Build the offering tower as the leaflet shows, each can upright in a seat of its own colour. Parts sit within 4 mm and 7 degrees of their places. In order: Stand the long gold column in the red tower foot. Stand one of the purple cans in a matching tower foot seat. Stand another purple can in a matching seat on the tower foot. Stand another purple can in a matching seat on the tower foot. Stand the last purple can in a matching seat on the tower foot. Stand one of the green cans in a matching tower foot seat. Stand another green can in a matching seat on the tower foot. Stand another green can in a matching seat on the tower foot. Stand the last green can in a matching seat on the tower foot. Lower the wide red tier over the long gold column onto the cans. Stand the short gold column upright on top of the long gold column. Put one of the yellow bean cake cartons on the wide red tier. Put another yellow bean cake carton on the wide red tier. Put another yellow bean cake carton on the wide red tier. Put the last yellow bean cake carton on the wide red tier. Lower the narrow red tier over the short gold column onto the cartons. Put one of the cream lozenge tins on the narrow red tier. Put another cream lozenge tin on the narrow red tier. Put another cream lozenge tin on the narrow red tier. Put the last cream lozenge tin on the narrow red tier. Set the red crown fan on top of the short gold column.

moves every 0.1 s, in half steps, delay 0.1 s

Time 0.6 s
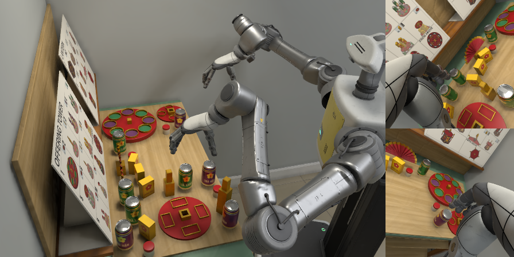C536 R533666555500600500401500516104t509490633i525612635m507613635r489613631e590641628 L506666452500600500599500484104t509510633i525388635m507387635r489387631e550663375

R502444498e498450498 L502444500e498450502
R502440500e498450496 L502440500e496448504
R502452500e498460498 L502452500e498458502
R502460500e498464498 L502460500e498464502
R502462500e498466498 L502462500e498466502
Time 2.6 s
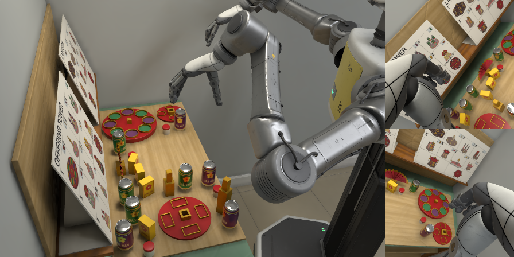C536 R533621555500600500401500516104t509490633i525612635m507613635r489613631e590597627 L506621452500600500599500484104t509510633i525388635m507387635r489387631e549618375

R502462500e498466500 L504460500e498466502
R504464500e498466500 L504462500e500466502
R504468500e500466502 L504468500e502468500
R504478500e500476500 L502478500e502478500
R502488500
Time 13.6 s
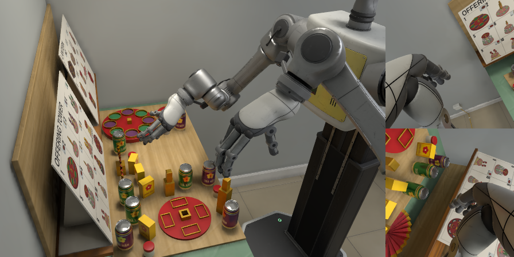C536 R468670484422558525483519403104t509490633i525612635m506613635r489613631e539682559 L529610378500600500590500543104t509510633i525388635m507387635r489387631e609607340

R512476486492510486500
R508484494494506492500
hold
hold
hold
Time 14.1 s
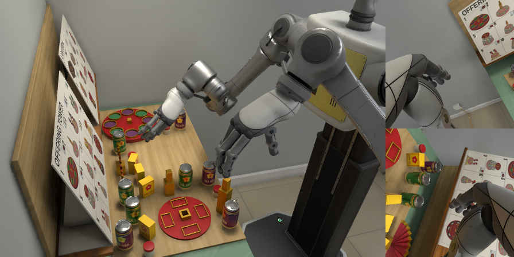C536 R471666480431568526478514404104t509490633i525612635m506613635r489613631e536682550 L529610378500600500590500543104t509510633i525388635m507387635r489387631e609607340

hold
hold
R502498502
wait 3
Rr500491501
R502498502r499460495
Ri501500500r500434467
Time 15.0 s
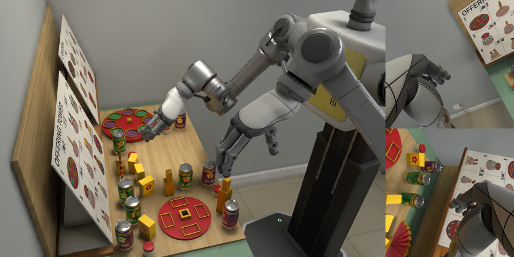C536 R471666481431568526478514404104t509490633i525612635m506613635r489607632e536682550 L529610378500600500590500543104t509510633i525388635m507387635r489387631e610607340

Rr500444446
Rr502472451
Rr501495474
Rr501500490
Rr500501495
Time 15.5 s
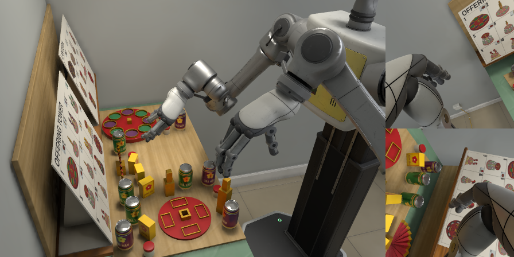C536 R471666481431568526478514404104t509490633i526612635m506613635r489543576e536682550 L529610378500600500590500543104t509510633i525388635m507387635r489387631e609607340

R506500500498502498500t501505501i500496501m500497500
R516502496496504496500t501509501i500493501m500493500
R530506487492506492500t502511500i500490500m500490500
R544510481488508488500t502510500i500490500m500489500
R556514475484510484500t502509500i500491499m500489500
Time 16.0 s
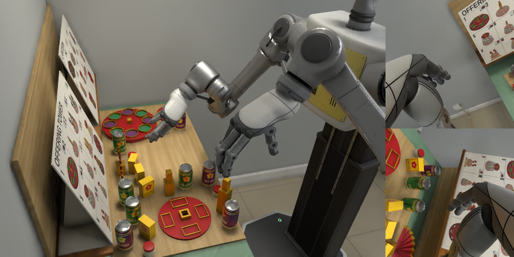C536 R475667478435572525475511404087t510500634i526602636m506604635r489544572e538683548 L529610378500600500590500543104t509510633i525388635m507387635r489387631e609607340

R565518471482512478500t502510500i500491500m500489500
R573520467480514476500t502511500i500490500m500489500
R577522465480516476500t502510500i500489500m500489500e545522459
R577522465480518474500t500508500i500495500m500496500r500500499e534514475
R577522465482518474500t500498500i500500499e514506492
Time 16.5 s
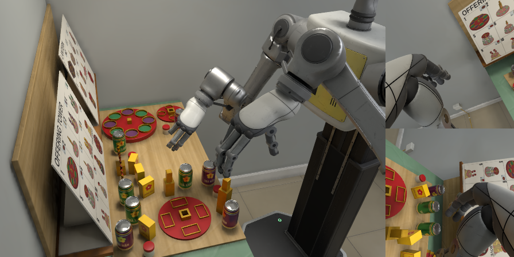C536 R492672470451585519466501406058t513514634i526589636m506589635r489544572e549689538 L529610378500600500590500543104t509510633i525388635m507387635r489387631e609607340

R577522465482518474500t500499500i500499500m500498500e504502502
R575524467481518472500t500507499i500495500m500495499e504502502
R575524467483518472500t502522497i499488499m500489498r500500497e500500502
R577526465485518472500t500501500i500499500m501500500r500500501e506502498
R575526467485518472500e508502496
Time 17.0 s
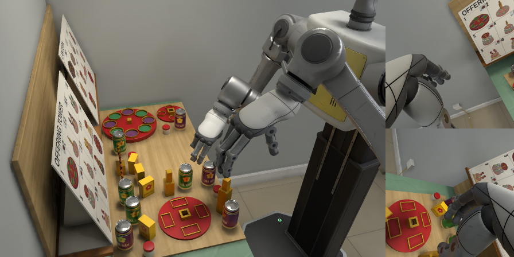C536 R515680459477597509448496415036t515528633i525579635m506580634r489544569e552691537 L529610378500600500590500543104t509510633i525388635m507387635r489387631e609607340

R571526467486518474500m500505501e506502498
R563526473488516476500e500502502
R550524479492512480500e498500504
R534524485494508486500t500499500e500500506
R520522494496504492500e506502510
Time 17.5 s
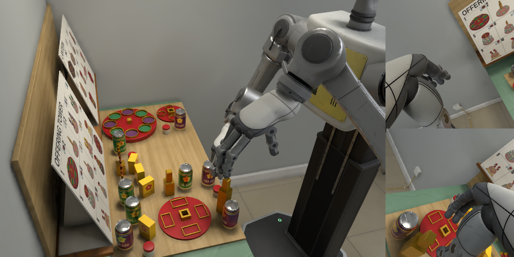C536 R532687451497600501436499423051t513518634i526584635m507585635r489544572e553691537 L529610378500600500590500543104t509510633i525388635m507387635r489387631e609607340

R510518500
hold
hold
hold
R500512504
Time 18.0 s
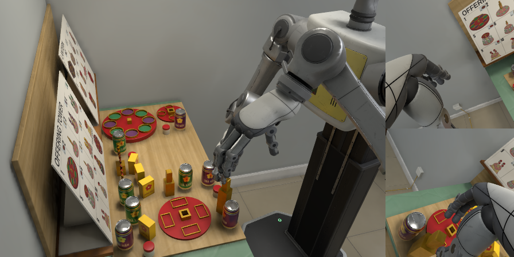C536 R534690450500600500435500424051t513517634i526584635m507585635r489544572e554692539 L529610378500600500590500543104t509510633i525388635m507387635r489387631e609607340

R500526506
R500546506
R500556504
R502558504
R502550504t500502500i500498500m500499500
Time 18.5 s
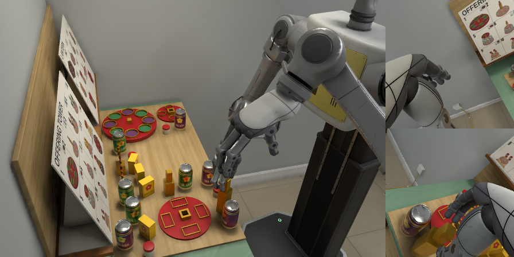C536 R533700450500600500435500424051t513517634i526584635m507585635r489544572e558693544 L529610378500600500590500543104t509510633i525388635m507387635r489387631e609607340

R500538502t501505500i500495500m500495500
R500528502
Rt501504500i500495500m500495500
R502504504t501504500i500495500m500495500
Ri500495500m500495500
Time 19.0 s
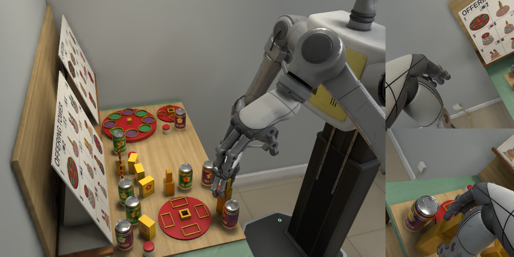C536 R533708450500600500435500424041t514522634i526578635m507579635r489544572e561694549 L529610378500600500590500543104t509510633i525388635m507387635r489387631e609607340

Rt501503500i500495500m500495500
Rt501503500i500495500m500495500
Rt501503500i500495500m500495500
Rt500499500i499500500m500495500
Rt500507499i499497499m500498499r500500499
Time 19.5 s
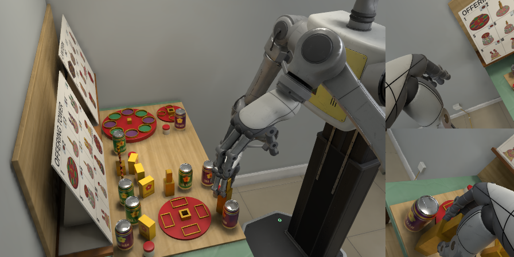C536 R533708450500600500435500424031t514524634i526572636m507572635r489544572e561694549 L529610378500600500590500543104t509510633i525388635m507387635r489387631e609607340

Rt501515497i499494498m500496498r500500497
R500500502500500498500t502522495i499491498m500493497
Rt502520495m500492497r500500497
Rt502520495i499489497m500490496r500500497
R502496502t501519495r500500497
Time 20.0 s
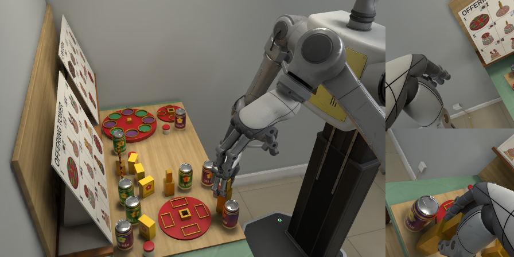C536 R533708450501600500435501424029t515527634i525572635m507572635r489544568e561694549 L529610378500600500590500543104t509510633i525388635m507387635r489387631e609607340

R502484502t501519495r500500497
R500470502t502520495r500501497
R496452506t502520495r500501497
R492436512t502520495r500501497
R482422524500504500500t502520495m499491497r500501497e462488481
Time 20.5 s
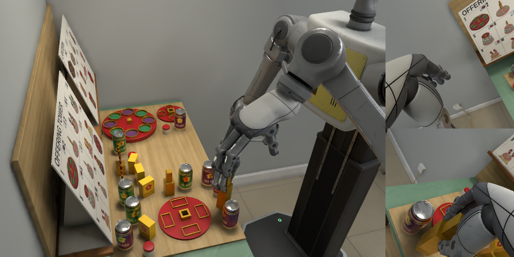C536 R533701451501600500435500424029t515527634i526571635m507572635r489545563e560693547 L529610378500600500590500543104t509510633i525388635m507387635r489387631e609607340

R471414541500506500500t502520495
R457420557500508500500t502520495r500501498
R445434571500510500500t502520495r500501499
R438450581502512500500t502520495
R432464585502512500500t502520495
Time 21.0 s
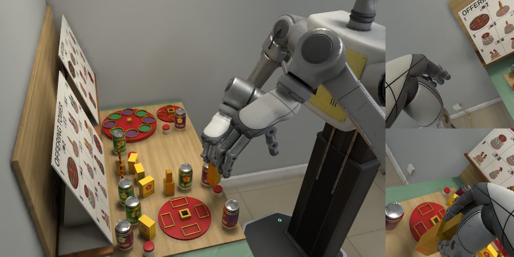C536 R522682464500600499430500428029t515527634i526571635m507572635r489546560e550690546 L529610378500600500590500543104t509510633i525388635m507387635r489387631e609607340

R430478587502512502500t502520495
R430486589500512502500t502520495
R430492589500514502500t502520495
R430496589500514500500t502520495
R430498589502512500500t502520495
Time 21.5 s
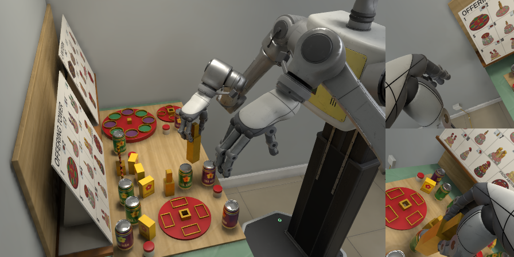C536 R504678486500600499423500436029t515527634i526571635m507572635r489547560e547686562 L529610378500600500590500543104t509510633i525388635m507387635r489387631e610607340

R430498589502512502500t502520495
R430496587500514502500t502520495
R430496587500514502500t502520495
R432498587500514502500t502520495
R430498589500514502500t502520495
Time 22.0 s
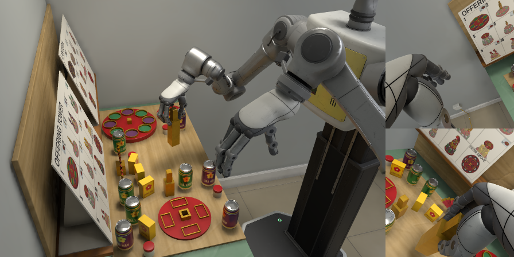C536 R485678509501600500416500446029t515527634i526571635m507572635r489547560e548680578 L529610378500600500590500543104t509510633i525388635m507387635r489387631e610607340

R430496589502512502500t502520495
R432496587502512502500t502520495
R432498585500514502500t502520495
R432498587500514502500t502520495
R432496587500512502500t502520495
